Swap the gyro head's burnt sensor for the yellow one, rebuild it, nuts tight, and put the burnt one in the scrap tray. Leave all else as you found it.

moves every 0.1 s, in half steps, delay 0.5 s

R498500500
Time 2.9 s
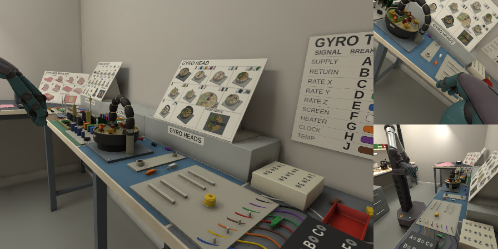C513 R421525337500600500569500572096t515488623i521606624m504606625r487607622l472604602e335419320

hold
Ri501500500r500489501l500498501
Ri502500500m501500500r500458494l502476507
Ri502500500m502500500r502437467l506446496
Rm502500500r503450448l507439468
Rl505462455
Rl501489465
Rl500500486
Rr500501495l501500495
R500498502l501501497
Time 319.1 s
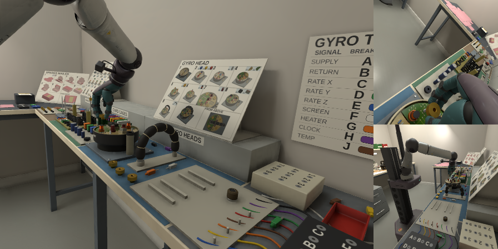C513 R425541443500600499409500542016t515531624i524563625m506562625r490543556l478542551e441462349

Rm500495498
hold
R500498496
R502498496
hold
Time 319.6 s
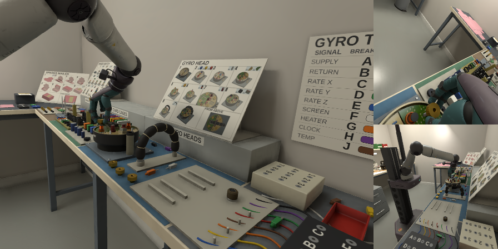C513 R423546445500600500406500533017t515530624i524563625m507562626r490543556l478542551e443468355

hold
Rt501510497i499495498
hold
Rt501511497
R500502498
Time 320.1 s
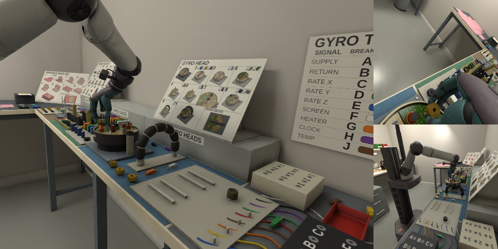C513 R423546445500600500406500533017t515530624i524563625m507562626r490543556l478542551e443468355

R500504498
R500508498
R500510498
R500510498
R498510498
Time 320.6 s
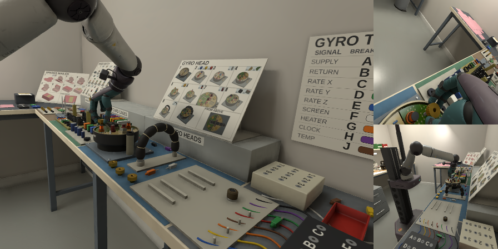C513 R423546445500600500406500533017t515530624i524563625m507562626r490543556l478542551e443468355

R498508498
R498508498
R500506498t502511497m499494497
R500504498
hold
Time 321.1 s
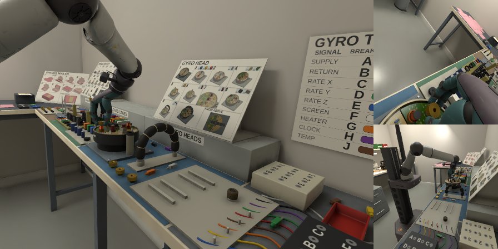C513 R423548445500600500406500533017t515530624i524563625m507562626r490543556l478542551e444469355

hold
Rt501505498i500497499m500498499
Rt500499500i500500501m501500500
Rt500498500i500502500m500502500
Rt500496500i500504500m500504500
Rt500495500i500506499m500507500r500499502l500499501
Ri500505500r500497503l501498505
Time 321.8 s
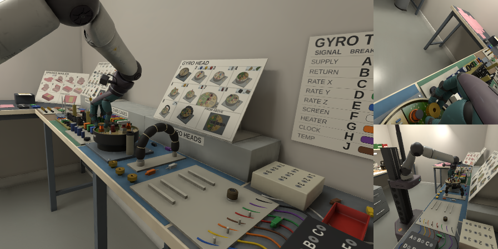C513 R423550445500600500406500533018t515530624i524563625m506562625r490543556l478542551e444469356

Rr500499505l500499503
Rr500499503l501498505
Rr500501504l501499504
Rr500499505l501499504
Rr500499505
Rr500499503
Rl500500501
